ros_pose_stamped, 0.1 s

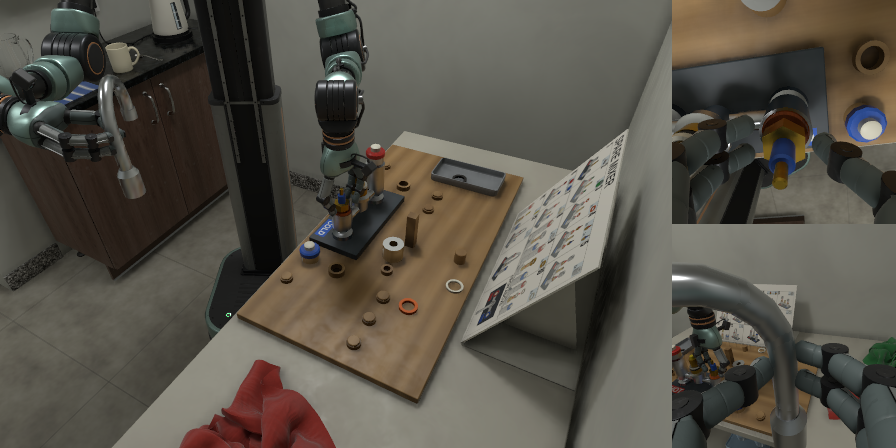R 605 -32 368, 14 97 -17, 99 -15 0, 13, tips 0 -15 144, 12 15 145, -12 14 145. L 435 309 120, -7 2 -100, 76 -64 -6, 41, tips 0 29 145, 12 -29 147, -12 -29 147. Base. Camera 1230 348 717, -77 -5 -64, -4 100 -3
right_pose: {position: {x: 0.6050, y: -0.0318, z: 0.3675}, orientation: {x: -0.579, y: -0.501, z: -0.487, w: 0.420}}
right_gripper: {position: 0.0125}
right_thumb: {thumb_x: 0.0000, thumb_y: -0.0151, thumb_z: 0.1436}
right_index: {index_x: 0.0115, index_y: 0.0146, index_z: 0.1454}
right_middle: {middle_x: -0.0115, middle_y: 0.0145, middle_z: 0.1454}
left_pose: {position: {x: 0.4347, y: 0.3092, z: 0.1199}, orientation: {x: -0.906, y: -0.423, z: 0.027, w: 0.021}}
left_gripper: {position: 0.0409}
left_thumb: {thumb_x: 0.0000, thumb_y: 0.0292, thumb_z: 0.1455}
left_index: {index_x: 0.0115, index_y: -0.0290, index_z: 0.1466}
left_middle: {middle_x: -0.0115, middle_y: -0.0287, middle_z: 0.1466}
base: {forward: 0.0000, left: 0.0000, turn_left: 0.000}

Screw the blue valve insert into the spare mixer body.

right_pose: {position: {x: 0.6051, y: -0.0318, z: 0.3678}, orientation: {x: -0.580, y: -0.501, z: -0.487, w: 0.420}}
right_gripper: {position: 0.0000}
right_thumb: {thumb_x: 0.0000, thumb_y: 0.0163, thumb_z: 0.1254}
right_index: {index_x: 0.0115, index_y: -0.0144, index_z: 0.1299}
right_middle: {middle_x: -0.0115, middle_y: -0.0154, middle_z: 0.1294}
left_pose: {position: {x: 0.4346, y: 0.3093, z: 0.1199}, orientation: {x: -0.909, y: -0.415, z: 0.027, w: 0.021}}
left_gripper: {position: 0.0364}
left_thumb: {thumb_x: 0.0000, thumb_y: 0.0252, thumb_z: 0.1455}
left_index: {index_x: 0.0115, index_y: -0.0250, index_z: 0.1466}
left_middle: {middle_x: -0.0115, middle_y: -0.0247, middle_z: 0.1466}
base: {forward: 0.0001, left: -0.0001, turn_left: 0.000}
